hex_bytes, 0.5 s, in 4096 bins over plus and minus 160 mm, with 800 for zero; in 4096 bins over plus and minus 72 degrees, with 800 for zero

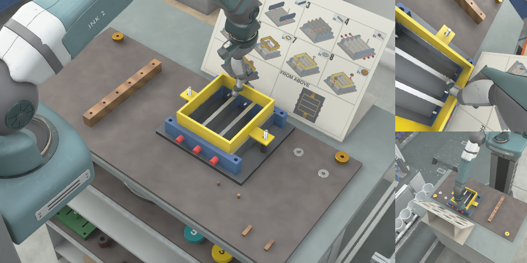R 129 997 1039, 48 80 -36, -43 57 70, 0, tips 55 60 108, 20 42 116, 6 40 64. Base. Camera 1079, 0 74 67, 100 0 0

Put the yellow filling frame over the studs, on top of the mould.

7BC7216C8800800800FFF8008008007F87A17BF800800800800800800
